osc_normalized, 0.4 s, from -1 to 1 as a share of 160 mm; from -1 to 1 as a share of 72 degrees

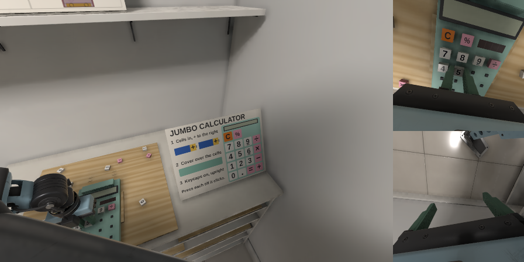R 40 -338 445, 1 0 -100, 62 79 0, 110. L 235 428 844, 0 -1 -100, 53 -85 1, 21. Base. Head 12 41. Camera 113 18 1438, 74 16 -66, 21 -98 0

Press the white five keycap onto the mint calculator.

[0.000, 0.000, 0.000, 0.000, 0.000, 0.000, -1.00, 0.003, -0.001, -0.081, 0.000, 0.000, 0.000, 0.99, 0.000, 0.000, 0.000, 0.000, 0.000]
